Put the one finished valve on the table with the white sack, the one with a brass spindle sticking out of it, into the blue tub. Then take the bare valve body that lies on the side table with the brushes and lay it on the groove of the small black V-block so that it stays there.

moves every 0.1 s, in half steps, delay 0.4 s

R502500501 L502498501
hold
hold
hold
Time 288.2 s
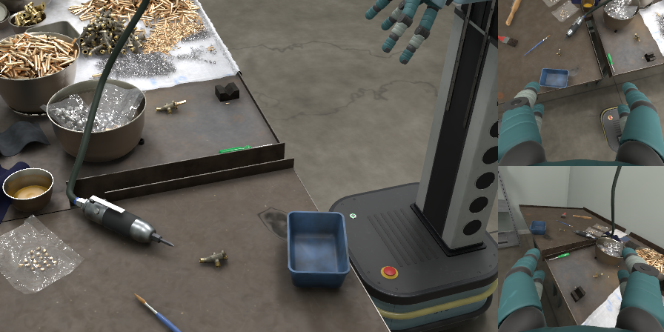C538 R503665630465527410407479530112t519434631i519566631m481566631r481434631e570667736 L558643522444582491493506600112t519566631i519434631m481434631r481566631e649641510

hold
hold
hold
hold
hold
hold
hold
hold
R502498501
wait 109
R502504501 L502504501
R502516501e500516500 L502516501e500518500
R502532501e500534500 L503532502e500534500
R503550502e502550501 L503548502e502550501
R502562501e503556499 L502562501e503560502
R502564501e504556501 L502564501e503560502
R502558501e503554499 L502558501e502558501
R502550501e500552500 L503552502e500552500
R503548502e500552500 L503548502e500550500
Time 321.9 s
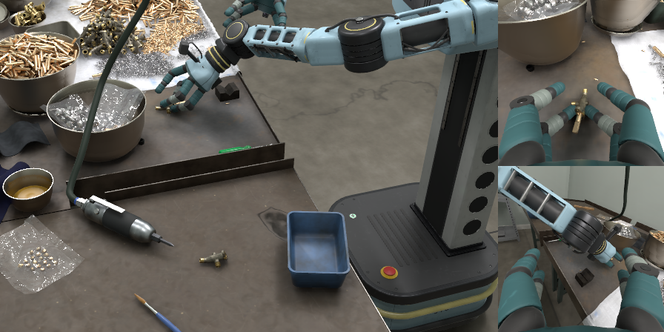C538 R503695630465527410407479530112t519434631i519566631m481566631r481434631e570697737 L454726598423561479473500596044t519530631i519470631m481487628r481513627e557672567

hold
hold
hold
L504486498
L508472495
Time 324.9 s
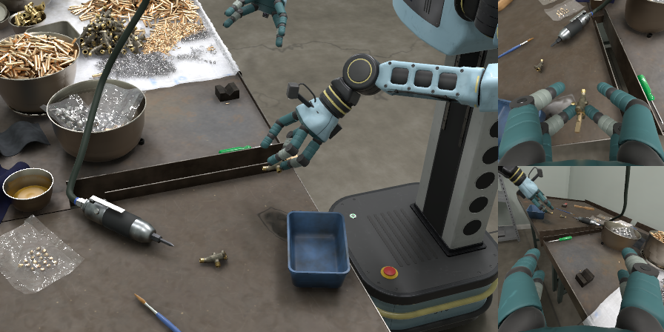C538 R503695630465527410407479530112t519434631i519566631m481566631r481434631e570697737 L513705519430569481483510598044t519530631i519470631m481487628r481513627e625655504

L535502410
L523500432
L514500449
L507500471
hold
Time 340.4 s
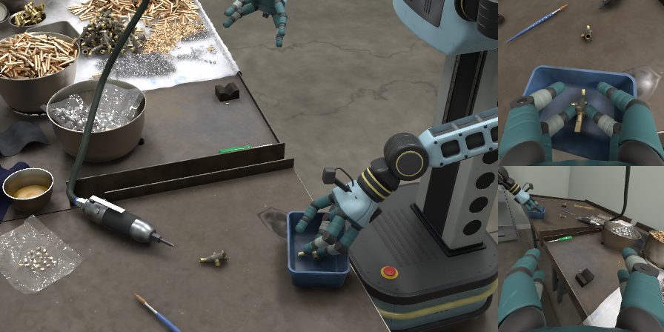C538 R503695630465527410407479530112t519434631i519566631m481566631r481434631e570697737 L529723480433571480485513598044t519530631i519470631m481487628r481513628e637658505

hold
hold
hold
hold
hold
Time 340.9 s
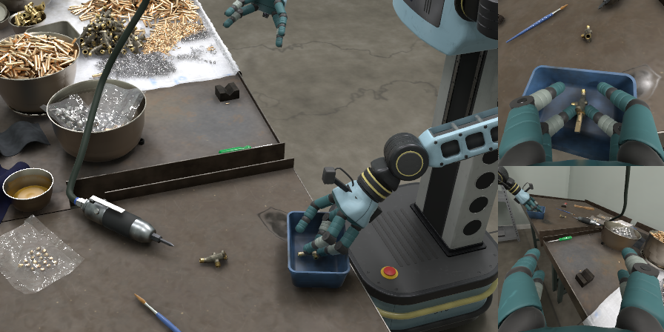C538 R503695630465527410407479530112t519434631i519566631m481566631r481434631e570697737 L529723480433571480485513598044t519530631i519470631m481487628r481513627e637658505

Lm500507497r500493497
Lm500502499r500498499
Lt500502500i500498500m500498500r500502500
L501496503m500497500r500503500
L501492503t500499500i500501500m500498500r500502500
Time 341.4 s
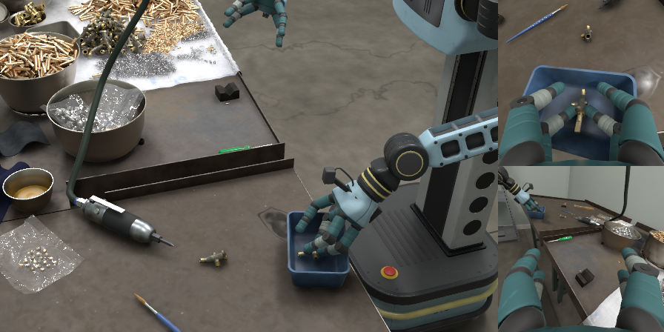C538 R503695630465527410407479530112t519434631i519566631m481566631r481434631e570697737 L529723480433571480485513598044t519530631i519470631m481487628r481513627e637658505

L499484502t500499500m500497500r500503500
L497472501m500490502r500510502
L493458500502500501500m500488503r500512503
L481444500504500505500
L463436498506500509500m500493502r500507502
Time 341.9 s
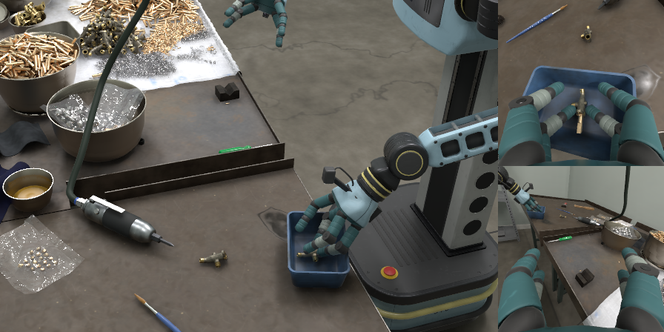C538 R503695630465527410407479530112t519434631i519566631m481566631r481434631e570697737 L529723480433571480485513598047t519531631i519469631m481485628r481515628e637657505

L437444497510498511500
L412456495511494512500r500503500e428494489
L395476496511488512500m500498500r500502500e406494491
L390492497508482513500e393494495
L391510498505480510500
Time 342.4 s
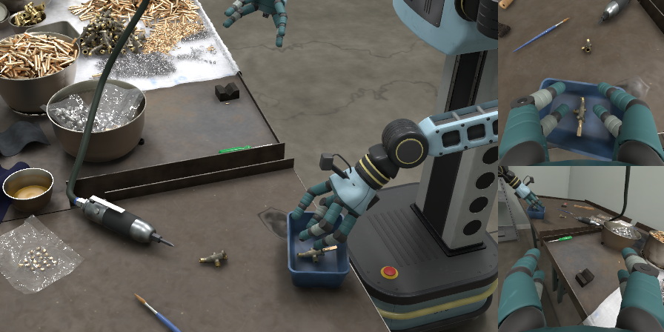C538 R503695630465527410407479530112t519434631i519566631m481566631r481434631e570697736 L526714480431570482485511598044t519531631i519470631m481473631r481527631e636657505

L398518498503480507500
L411522497501486506500
L427524495
L445520493
L459514493499498502500
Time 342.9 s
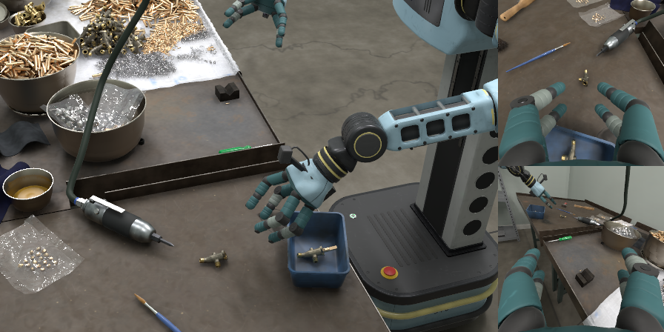C538 R503695630465527410407479530112t519434631i519566631m481566631r481434631e570697736 L505709479428566481476501597044t519531631i519470631m481470631r481530631e618656504

L477508495
hold
hold
L502498501
hold
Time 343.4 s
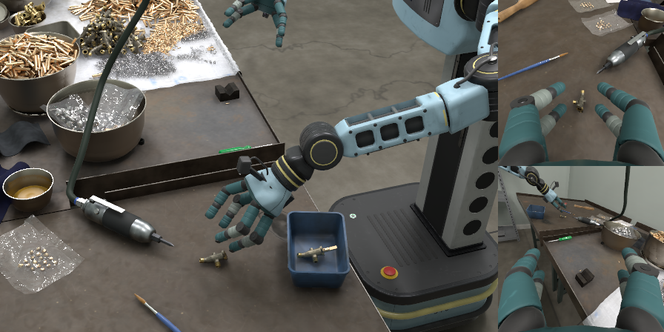C538 R503695630465527410407479530112t519434631i519566631m481566631r481434631e570697737 L489714478427565477470500595044t519531631i519470631m481470631r481530631e601658507

hold
hold
hold
hold
hold
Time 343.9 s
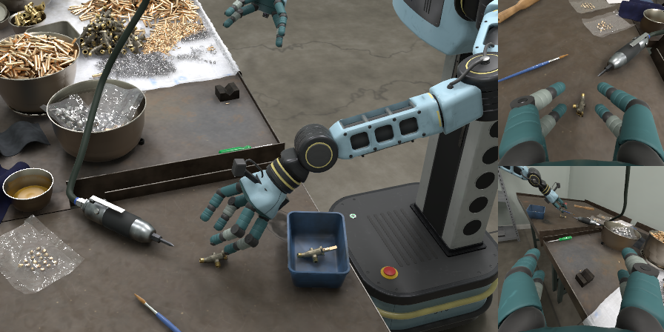C538 R503695630465527410407479530112t519434631i519566631m481566631r481434631e570697737 L488714477427565477470500595044t519531631i519470631m481470631r481530631e600659508

hold
hold
hold
hold
hold
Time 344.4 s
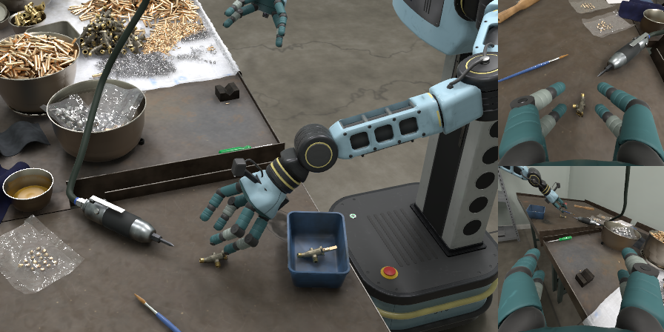C538 R503695630465527410407479530112t519434631i519566631m481566631r481434631e570697737 L488714477427565477470500595044t519531631i519470631m481470631r481530631e600659508

hold
hold
hold
hold
hold
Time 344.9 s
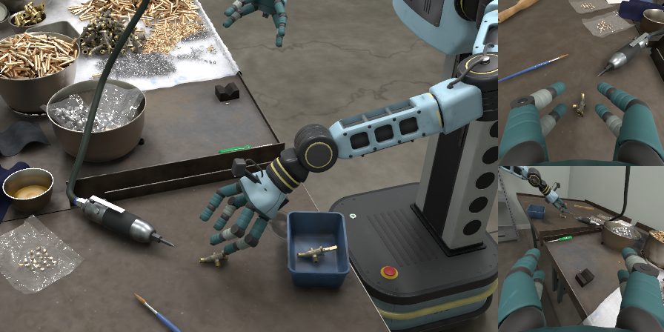C538 R503695630465527410407479530112t519434631i519566631m481566631r481434631e570697737 L488714477427565477470500595044t519531631i519470631m481470631r481530631e600659508

hold
hold
hold
hold
hold
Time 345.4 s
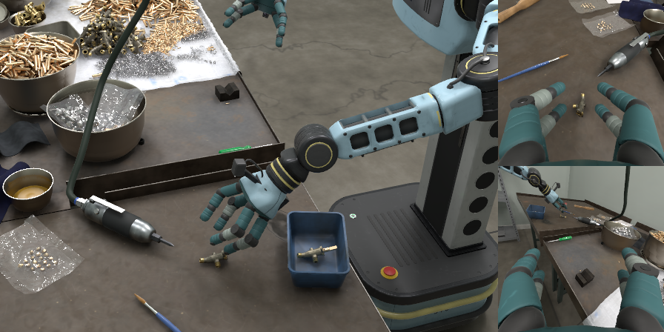C538 R503695630465527410407479530112t519434631i519566631m481566631r481434631e570697737 L488714477427565477470500595044t519531631i519470631m481470631r481530631e600659508

hold
hold
hold
hold
hold
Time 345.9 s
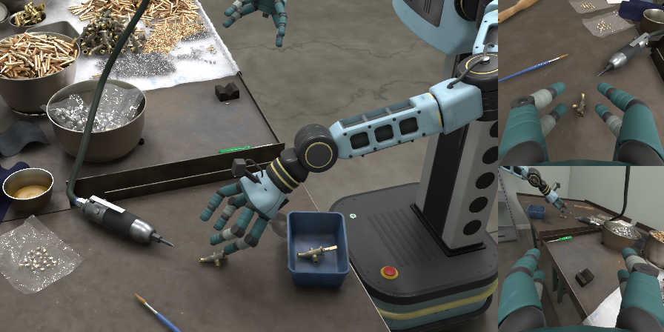C538 R503695630465527410407479530112t519434631i519566631m481566631r481434631e570697737 L488714477427565477470500595044t519531631i519470631m481470631r481530631e600659508

hold
hold
hold
hold
hold
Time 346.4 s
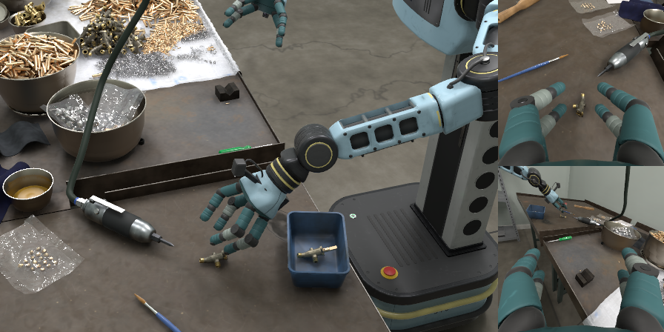C538 R503695630465527410407479530112t519434631i519566631m481566631r481434631e570697737 L488714477427565477470500595044t519531631i519470631m481470631r481530631e600659508

hold
hold
hold
hold
hold
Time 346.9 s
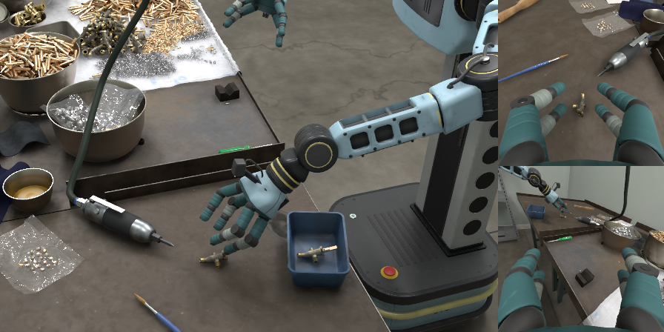C538 R503695630465527410407479530112t519434631i519566631m481566631r481434631e570697737 L488714477427565477470500595044t519531631i519470631m481470631r481530631e600659508

hold
hold
hold
hold
hold
